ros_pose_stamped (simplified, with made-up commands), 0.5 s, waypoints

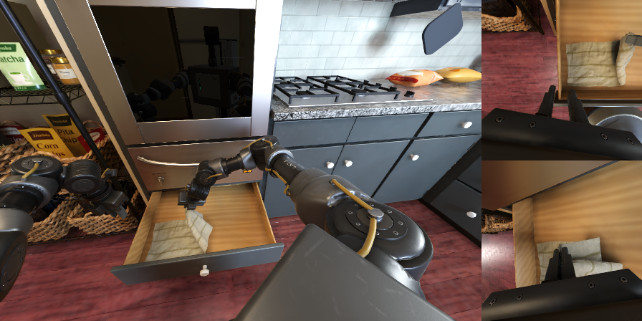R 650 -222 486, 53 13 -84, -40 -83 -38, 3. L 676 9 616, 13 -5 -99, -77 -64 -7, 25. Camera 113 -61 1119, 58 -56 -59, -70 -72 0
right_pose: {position: {x: 0.6498, y: -0.2215, z: 0.4860}, orientation: {x: -0.924, y: 0.253, z: -0.250, w: 0.138}}
right_gripper: {position: 0.0032}
left_pose: {position: {x: 0.6762, y: 0.0091, z: 0.6165}, orientation: {x: -0.902, y: 0.426, z: -0.067, w: 0.007}}
left_gripper: {position: 0.0245}

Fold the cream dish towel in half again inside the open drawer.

right_pose: {position: {x: 0.7119, y: -0.1400, z: 0.4380}, orientation: {x: -0.902, y: 0.220, z: -0.289, w: 0.233}}
right_gripper: {position: 0.0000}
left_pose: {position: {x: 0.6760, y: 0.0091, z: 0.6158}, orientation: {x: -0.900, y: 0.430, z: -0.072, w: 0.009}}
